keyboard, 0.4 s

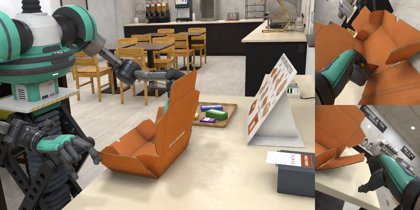R -220 413 834, 58 79 -21, 73 -61 -29, 84, tips 15 -3 125, 24 96 126, 6 97 125, -10 40 66, -21 39 59. L 34 446 1125, 12 98 -13, 30 9 95, 0, tips 18 -41 105, 19 -55 107, 6 -45 63, -10 -43 56, -22 -42 51. Base. Camera 495, -2 28 96, 100 5 0

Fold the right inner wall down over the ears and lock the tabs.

R> a2 f1 w2 l1
